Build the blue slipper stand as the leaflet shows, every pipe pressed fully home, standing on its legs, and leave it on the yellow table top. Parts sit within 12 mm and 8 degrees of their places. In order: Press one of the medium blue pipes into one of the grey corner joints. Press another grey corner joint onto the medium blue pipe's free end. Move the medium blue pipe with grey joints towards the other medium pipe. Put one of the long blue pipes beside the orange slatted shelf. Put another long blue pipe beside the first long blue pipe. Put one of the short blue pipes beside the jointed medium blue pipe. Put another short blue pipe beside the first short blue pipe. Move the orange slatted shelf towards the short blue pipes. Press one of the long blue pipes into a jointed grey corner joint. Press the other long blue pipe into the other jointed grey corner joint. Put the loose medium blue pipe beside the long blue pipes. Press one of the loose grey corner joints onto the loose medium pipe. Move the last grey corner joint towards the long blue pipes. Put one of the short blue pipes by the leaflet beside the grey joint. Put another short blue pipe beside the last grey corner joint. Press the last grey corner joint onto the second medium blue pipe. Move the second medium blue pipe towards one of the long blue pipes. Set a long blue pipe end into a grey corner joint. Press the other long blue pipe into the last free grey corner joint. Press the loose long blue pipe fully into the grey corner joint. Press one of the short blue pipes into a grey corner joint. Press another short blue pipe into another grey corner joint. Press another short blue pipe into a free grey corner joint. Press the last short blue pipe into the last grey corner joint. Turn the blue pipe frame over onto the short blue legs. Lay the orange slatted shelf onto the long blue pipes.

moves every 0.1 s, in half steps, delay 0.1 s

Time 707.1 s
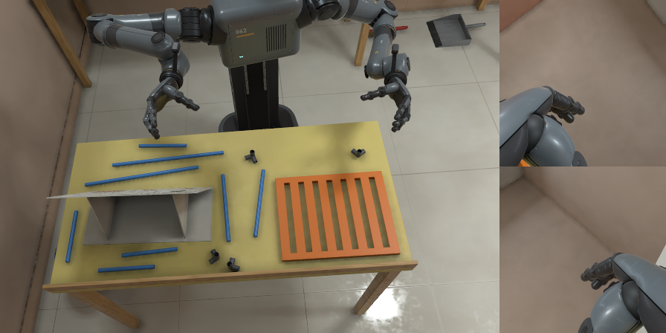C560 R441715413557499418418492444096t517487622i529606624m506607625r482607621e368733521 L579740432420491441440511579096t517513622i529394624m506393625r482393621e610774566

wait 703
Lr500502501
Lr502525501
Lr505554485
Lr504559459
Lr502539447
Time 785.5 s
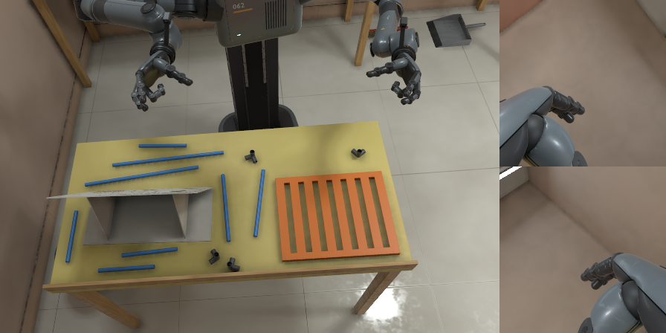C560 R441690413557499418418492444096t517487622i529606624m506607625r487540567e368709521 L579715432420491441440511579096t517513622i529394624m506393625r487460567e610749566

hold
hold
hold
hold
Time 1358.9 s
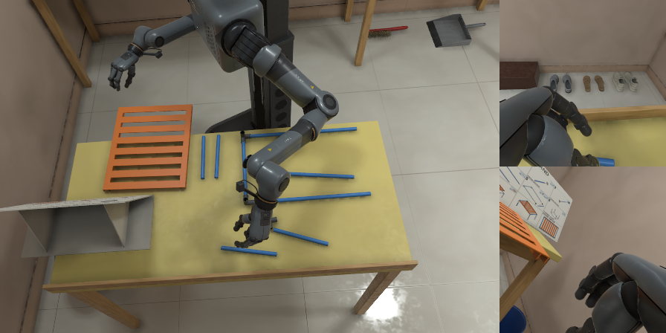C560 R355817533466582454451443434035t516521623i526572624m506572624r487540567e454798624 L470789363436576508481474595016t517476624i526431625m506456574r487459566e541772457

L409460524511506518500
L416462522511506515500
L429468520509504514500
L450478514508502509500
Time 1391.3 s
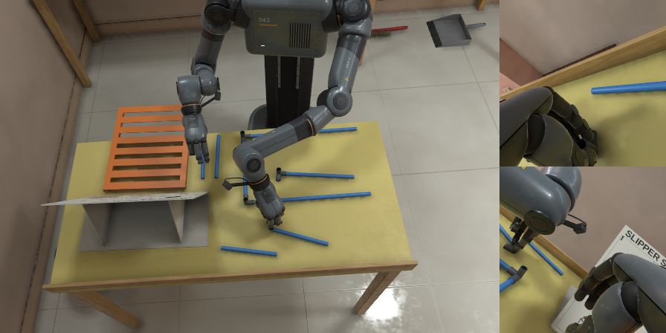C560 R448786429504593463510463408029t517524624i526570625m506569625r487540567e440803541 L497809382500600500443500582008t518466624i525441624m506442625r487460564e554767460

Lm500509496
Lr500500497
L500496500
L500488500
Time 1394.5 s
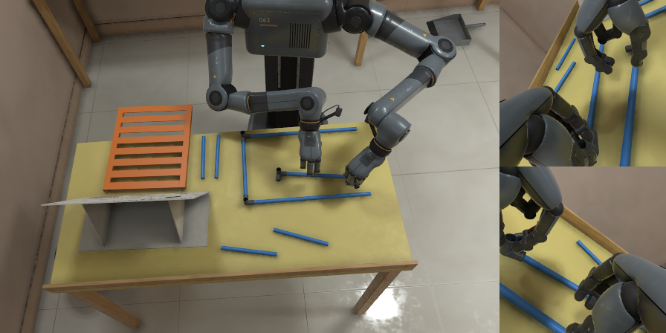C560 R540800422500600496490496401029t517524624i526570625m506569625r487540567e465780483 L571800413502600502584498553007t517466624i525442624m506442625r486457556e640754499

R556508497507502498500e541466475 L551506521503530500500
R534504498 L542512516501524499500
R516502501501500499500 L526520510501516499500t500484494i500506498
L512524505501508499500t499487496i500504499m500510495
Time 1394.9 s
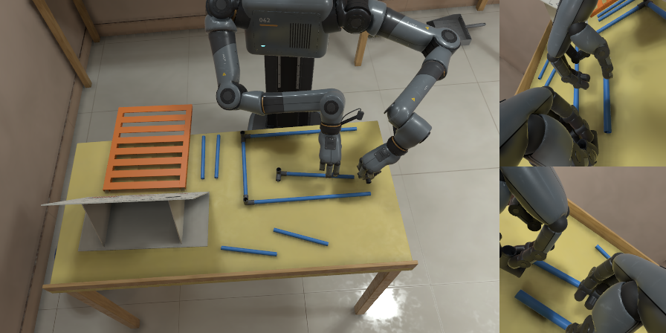C560 R551802421500600500488500401029t517524624i526570625m506569625r487540567e472776479 L581802417502600502594497535007t517466624i525442624m506442625r486457556e642753502

R500498500 L503526503
L501524501
L500518500i500505498
L500510500t500485495
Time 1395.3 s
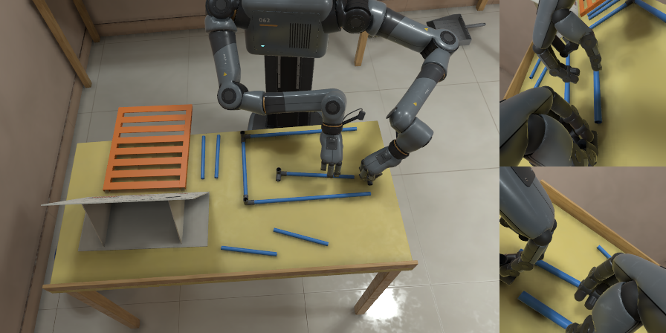C560 R551802421500600500488500401029t517524624i526570625m506569625r487540567e472776479 L582808418503600503594497533008t517466624i525441625m506442625r486457556e641755502

R500500500 L500504500
Lt501484495m500511494
hold
Li500505498
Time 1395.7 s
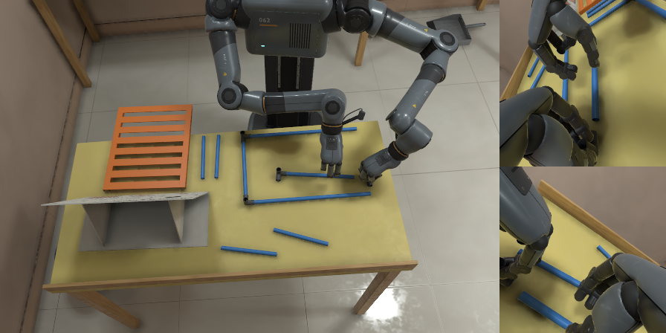C560 R551802421500600500488500401029t517524624i526570625m506569625r487540567e472776479 L582809418503600502594497533008t517466624i525442624m506442625r486457556e641755502

Lt501483494m500512494
R500506500 Li500506498
R501514499500498500500 Lt501482494
R500524497500496500500
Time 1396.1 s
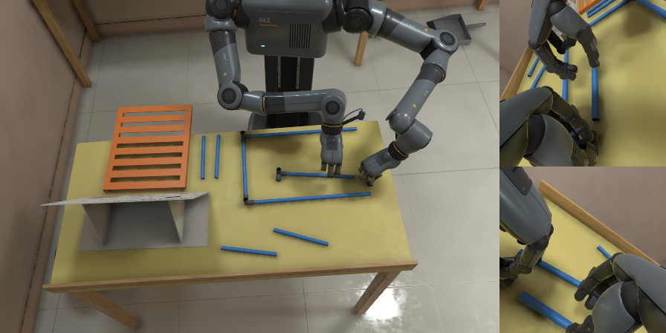C560 R551803421500600500488500401029t517524624i526570625m506569625r487540567e472776480 L582809418503600502594497533008t517466624i525442624m506442625r486457556e641755502

R499534499500496500500
R499538499 Lt501482494
R499536499500498500500 Lt501481493m500513493
R500530500 Li500507498
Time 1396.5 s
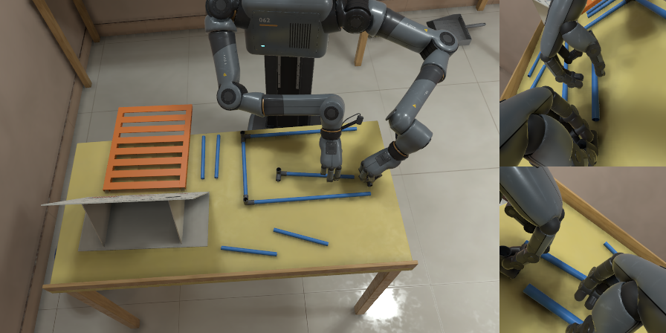C560 R551810421500600500490500400029t517524624i526570625m506569625r487540567e471778481 L582809418503600502594497533008t517466624i525442624m506442625r486457556e641755502

R500526500
R500518500
R500510500
hold
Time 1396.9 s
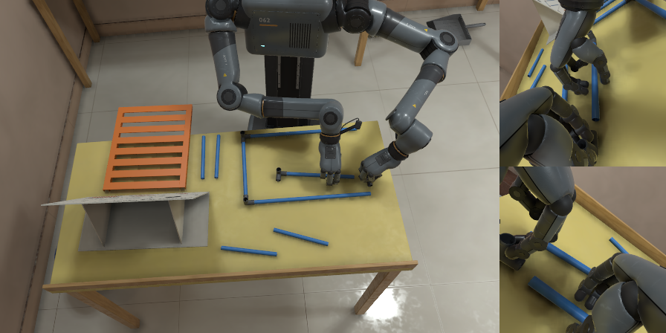C560 R551814421500600500491500400029t517524624i526570625m506569625r487540567e471779482 L582808418503600502594497533007t517466624i525442624m506442625r486457556e641755502

hold
Rt500506500i500495500m500495500
hold
Ri499495500m500495500
R499510499t500507500i499494500m500495500
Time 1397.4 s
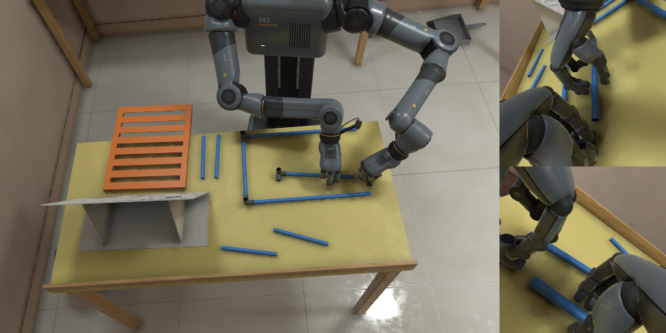C560 R552814421500600500491500400023t516526624i525566625m506565625r487540567e471779482 L582808418503600502594497533007t517466624i525442624m506442625r486457556e641755502

Rt501507499i499495500m500495500
Rt501508499i499494500m500495500
Rt501509499i499494500m500495500
Ri499494500m500495500
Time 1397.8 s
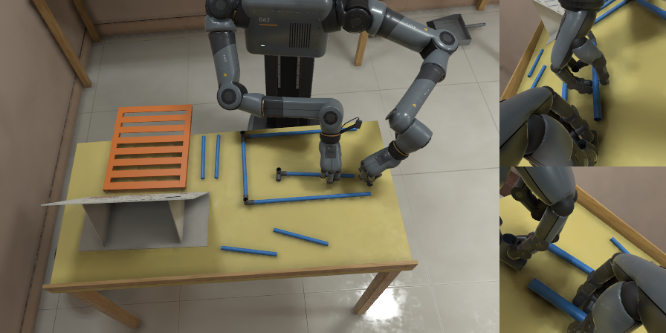C560 R552814421500600501491501400015t516528624i525559625m506560625r487540567e471779482 L582808418503600502594497533007t517466624i525442624m506442625r486457556e641755502

Rt501508499i499494500m500495500
Rt501504499
R496510496t501512497i500496498m500497498r500500499 L499502499
R497510497t502520494i499493496m500495496r500500497
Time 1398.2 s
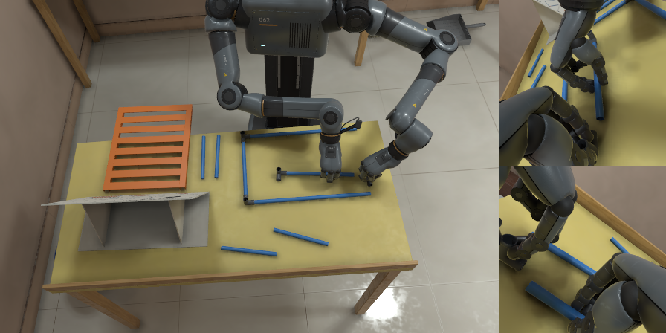C560 R552814421500600500491500400010t516529625i524555626m506556625r487540567e471779482 L582808418503600502594497533007t517466624i525442624m506442625r486457556e641755502

Rt503526491i499491495m500492495
Rt503524492i499491496m500493496r500500497 L501500499
Rr500500497
Rr500500497
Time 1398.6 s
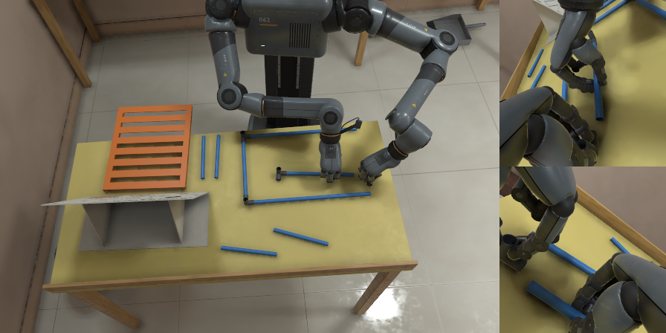C560 R552814421500600501491501400008t516531624i524555624m506555624r487540563e471779482 L582808418503600502594497533007t517466624i525442624m506442625r486457556e641755502

Rr500500497
hold
Rr500501497
R497508497
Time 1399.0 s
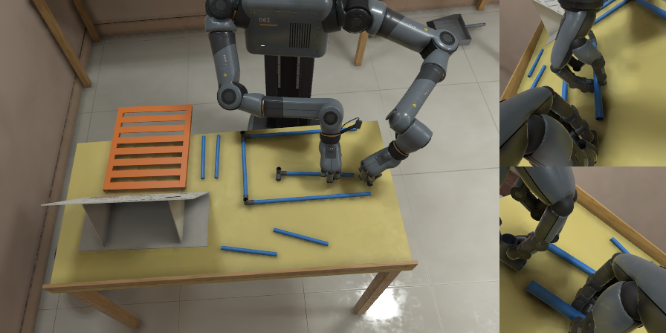C560 R552814421500600501491501400008t516531624i524555624m506555624r487540559e471779482 L582808418503600502594497533007t517466624i525442624m506442625r486457556e641755502

R497506497 Lm500514492
R497502497t503523492r500501499 L499502499
R501498496500502503500
R507496495499502504500e512484489 L499502499
R514494499499502507500e517476483 L500504500
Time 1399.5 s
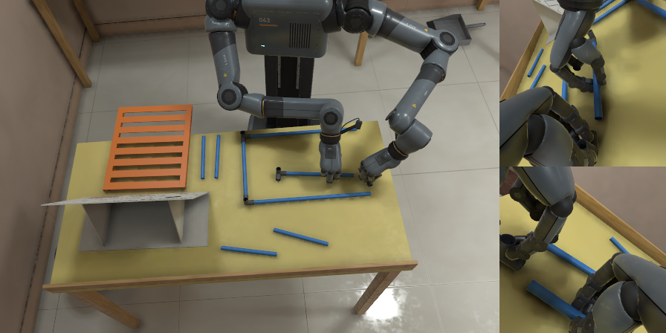C560 R552814420499600501490501400007t516532624i524555624m506556624r487542557e472778481 L582809418503600503594497533007t517466624i525442624m506443624r486457556e641755502

R514494499500502508500e519476485
R510496498500502506500i499489496m500491496r500501499e515480486
R507498498500502503500e508484491
hold
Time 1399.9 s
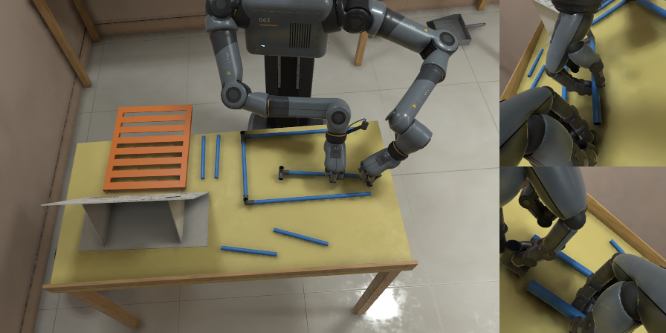C560 R554813420494600501489500401007t516532624i524555625m506556624r486543557e475773478 L582809418503600502594497533007t517466624i524442624m506443624r486457556e641755502

hold
hold
R497498497 L500504500500502500500
R497498495e495488490 L500504500500506500500
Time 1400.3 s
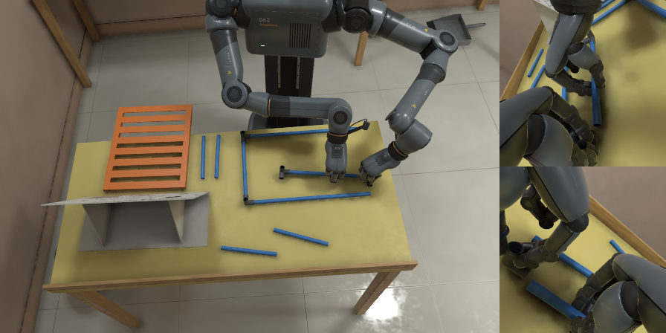C560 R554813420494600501488500401007t516532624i524555625m506556624r486543556e475773478 L582809418503600502595497532008t517467624i524442624m506443624r486457556e641755502

R500498492e496480486 L500504500500508500500
R499496489e498482487 L500504500501508501500
R501498493e501490493 L501504501503508500500
R503498497 L501504501501506499500
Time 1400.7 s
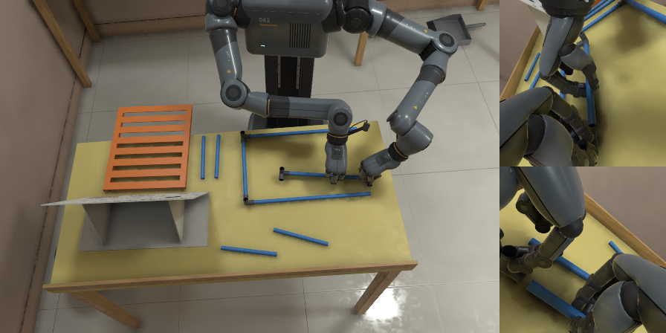C560 R554812418494600501488500401007t516532624i524555625m506556624r486543556e475770476 L582809418502600502596497527008t517467624i524442624m506443624r486457556e640756501

hold
hold
hold
R503500497500498506500 L500504500
R505498497501498511500e515476489
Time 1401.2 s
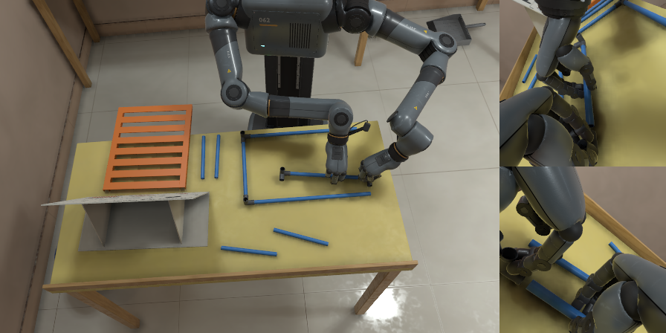C560 R554812418494600501488500401007t516532624i524555625m506556624r486543556e476769476 L582809418503600502597497526008t517467624i524442624m506443624r486457556e640756501

R510494498502498515500e523460483
R512492495502496518500e530454484
R510494495501496517500e529460488
R508496497499498513500e522470493
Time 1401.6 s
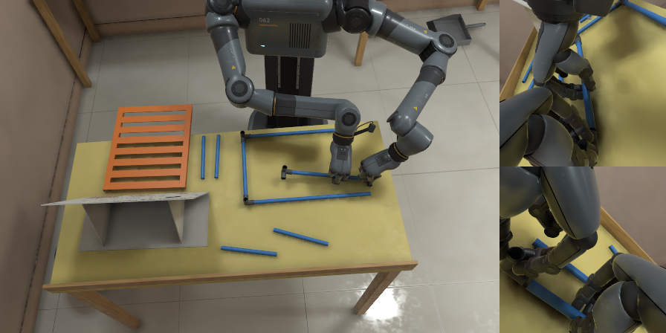C560 R556811417482598501491500400007t516532624i524555625m506556624r486543556e482761472 L582809418503600502597497526008t517467624i524442624m506443624r486457556e640756501

R507498498e515480495
R504500498500500503500e508484497
R506500500e503484497
Re504486496
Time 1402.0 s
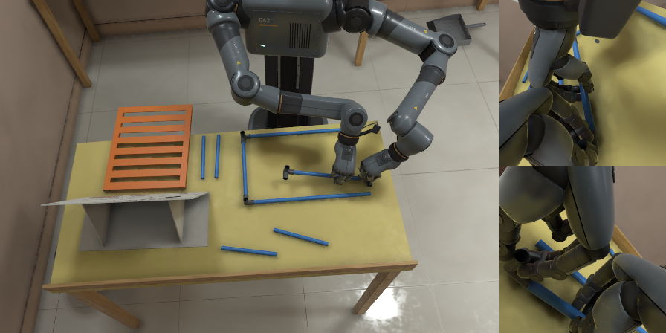C560 R557811417477597501491499400007t516532624i524555625m506556624r486543556e484756472 L582809418503600502597497526008t517467624i524442624m506443624r486457556e640756501

R504498501
R503496500e498486496
R503496500501498499500e495482493
R500498500500498494500e490484491
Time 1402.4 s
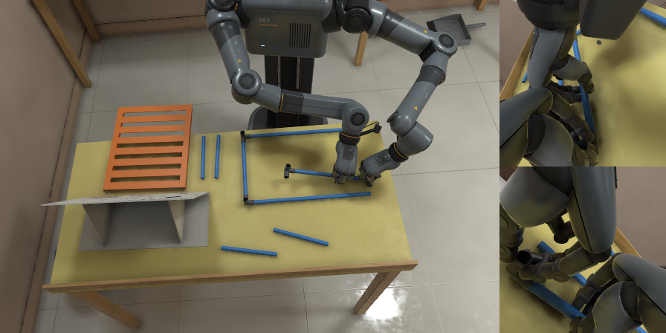C560 R557810417478597501491499400007t516532624i524555625m506556624r486543556e484754470 L582809418503600502597497526008t517467624i524442624m506443624r486457556e640756501

R497506500499500486500e474490490
R497514500500500479500e464494489
R500514500500500482500e471498493
R504510498499500486500
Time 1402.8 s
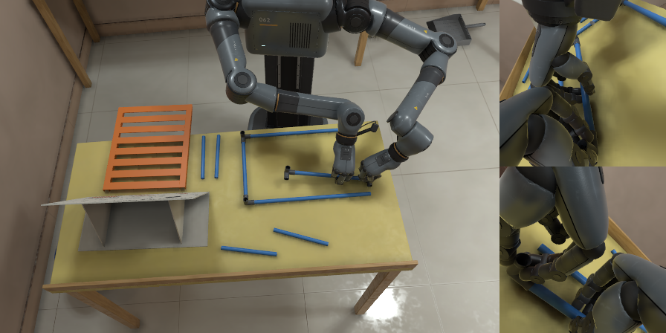C560 R558812417488599501492500400007t516532624i524555625m506556624r486543556e478752469 L582809418503600502597497526008t517467624i524442624m506443624r486457556e640756501

R507508498500500492500
R507506498501500493500
R504508498501500490500
R499508499498500487500
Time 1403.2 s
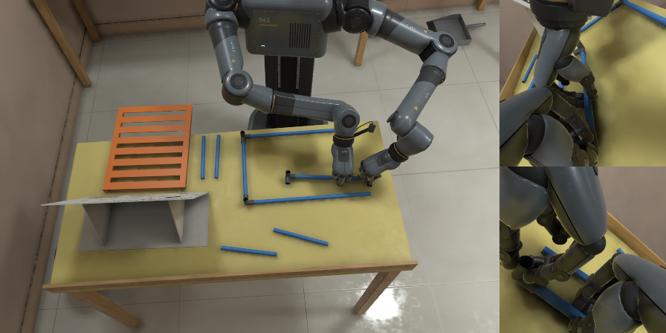C560 R559813417496600501492500400007t516532624i524555625m506556624r486543556e476754469 L582809418503600502597497526008t517467624i524442624m506443624r486457556e640756501

R497506500500500492500
hold
R500506500
hold
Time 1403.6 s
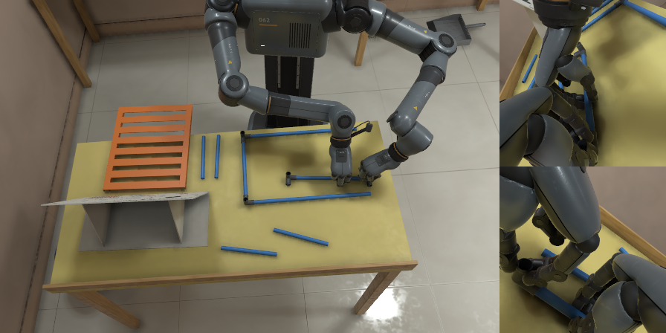C560 R559814416501600500492500400008t516532624i524555625m506556624r486543556e474755469 L582809418503600502597497526008t517467624i524442624m506443624r486457556e640756501

R500506500500500500500t503516495i499491497m500493497
Rt501506499i500497499m500498499
Rt500499500i500501500m500501500
R500508500t500499500i500501500m500501500
Rt500499500i500502500m500502500
Rt500498500i500503500m500502500
Rt500495500i501508500m500507500r500499502
Rt501494500i501510500r500499505
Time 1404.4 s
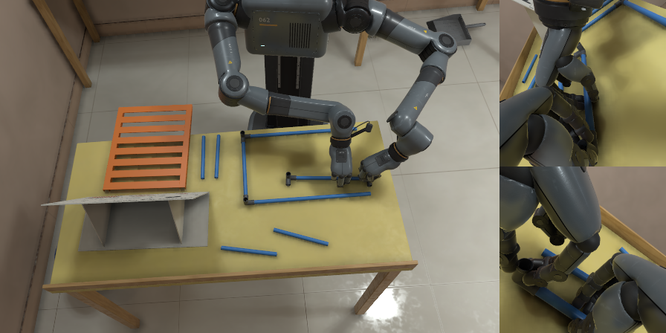C560 R559814416501600500492500400013t516530624i525559625m506560624r486543557e474755469 L582809418503600502597497526008t517467624i524442624m506443624r486457556e640756501

Rt501494500i501510500r500497506 Lt500480493i500505498m500513494
Rt501495500i501508500m500503501r500498506
Rt501497500m500503501r500499505
Rt501501500i500502500r500500504
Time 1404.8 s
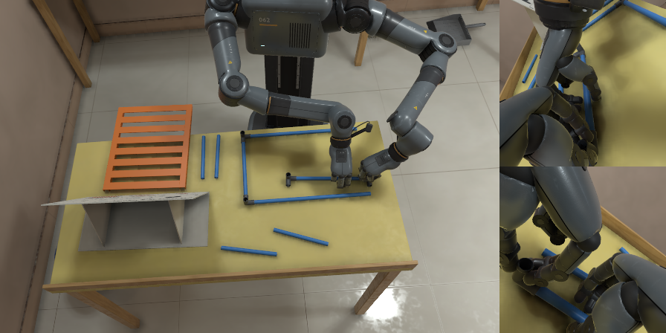C560 R559814417501600500492500400024t517525623i525568624m506564624r487540564e474755469 L582809418503600502597497526008t517467624i524442624m506443624r486457556e640756501

Rt501505499i500499500m500499500
Rt501516497i499493499m500494498r500500499
Rt502526492i499488497m500489496r500500497
Rt503527490i499486496m500488495
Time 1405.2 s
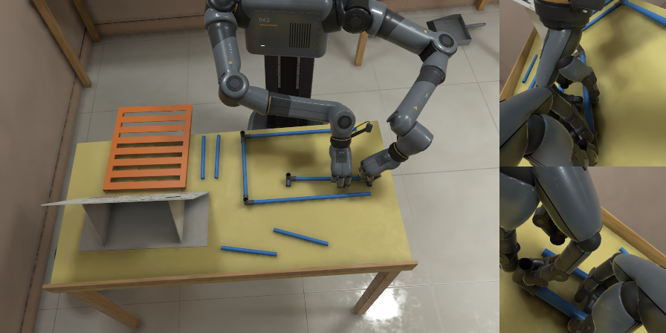C560 R559814416501600500492500400010t517535622i525563623m506561623r487540565e474755469 L582809418503600502597497526008t517467624i524442624m506443624r486457556e640756501

Rt503521491m500488495r500500497
Rt503522491i499492498m500486494r500500497
Ri499491498m500485494
Rt503523490i499491497r500500497
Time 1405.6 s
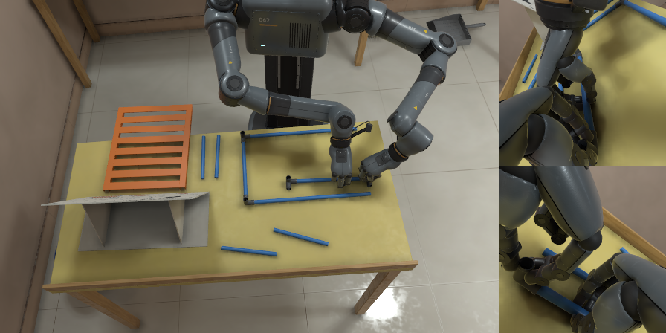C560 R559814417501600500492500400007t517536622i525560623m506561623r487540561e474755469 L582809418503600502597497526008t517467624i524442624m506443624r486457556e640756501

Ri499490497m500484493
R500504500500502500500
Rt504524490r500501498
R499504501500504500500
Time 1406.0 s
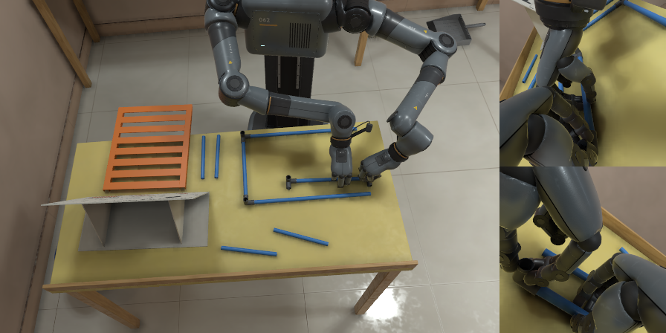C560 R559814417501600500491500400007t517536622i525559623m506560624r487540559e474755469 L582809418503600502597497526008t517467624i524442624m506443624r486457556e640756501

R499504504501506501500
R499502504501508501500r500501499
R500502503501508501500
hold
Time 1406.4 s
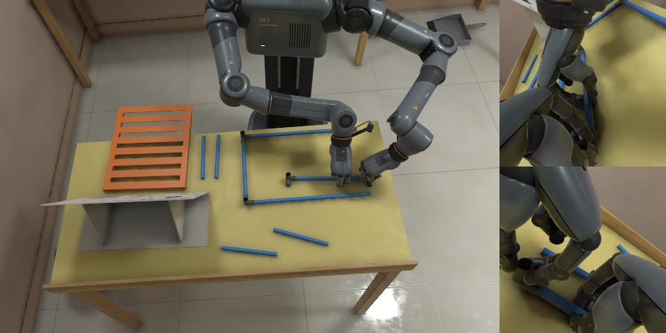C560 R559814417501600500487500401007t517536622i525559623m506560624r487542557e475755469 L582809418503600502597497526008t517467624i524442624m506443624r486457556e640756501

R500502500500502500500
hold
hold
L500506500t501471488i499509497m500516491
R503502500 Lt501469486i499510496m500517490
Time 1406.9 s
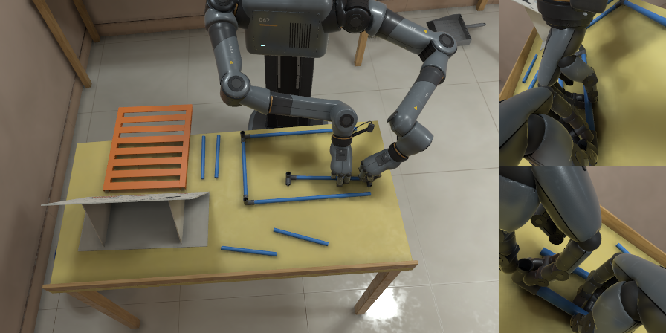C560 R559814418501600500486500401007t517536622i525559623m506560624r487542557e475755469 L582809418503600502597497526007t517467624i524442624m506443624r486457556e640756501

R506502500 L500508500
R508502500 L500512500i499510496m500518490
R510502498 L499512501t502470487
R511502497
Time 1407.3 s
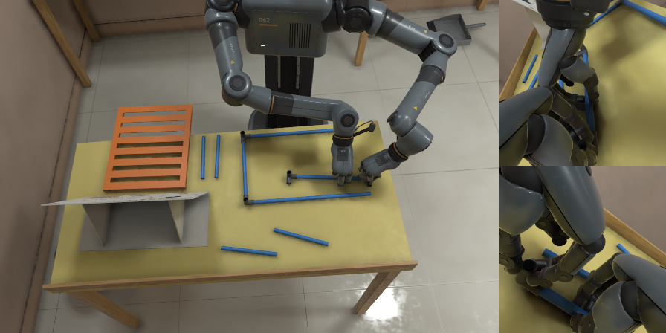C560 R561814418500600500486500401007t517536622i525559623m506560624r487542557e477755469 L582809418503600501597497526007t517467624i524443624m506443624r486457556e640756501

R511502497 L497512500
R514502499 L496512502
R514502499 L495510503
R514502499
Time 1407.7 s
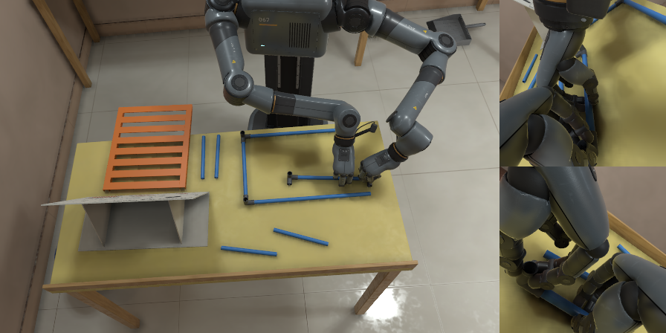C560 R561814417500600500485500401007t515536622i525559623m506560624r487542557e479755470 L582809417503600501597497526007t516468624i524444623m506444623r486457556e640756501

Rt507525489r500501499 Li500508497m500516491
hold
hold
R507502501t509525489
R504502501 L497510503
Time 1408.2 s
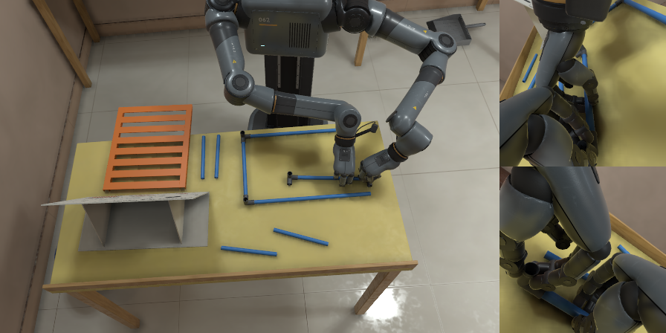C560 R561814417500600500486500401007t515536622i525558623m506560624r486543556e479755470 L582809417503600501597497526007t516468624i524444623m506444623r486457556e640756501

R499502501 L499508501
R494500500 L501508501
R492500500 L503506503
R490500499 L504506501t503468486m500517491
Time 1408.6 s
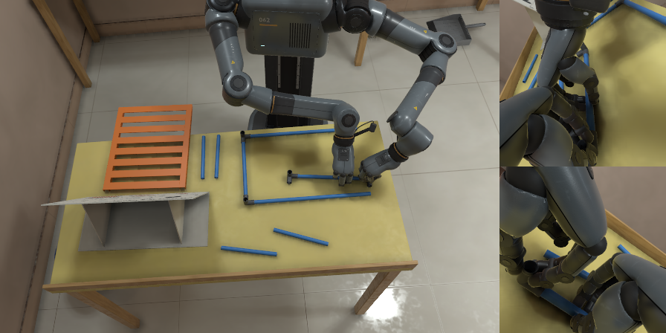C560 R561814418501600500487500401007t517536622i525559623m506559624r486543556e477756469 L582809417502600502597497526007t516466624i524443624m506442624r486457556e640756501

R490500496
hold
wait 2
Rt503513495i500496498m500493497 Lt501484495i500505499m500510496
Rt499500500i500499500m500499500 Lt500501500i500501500m500501500
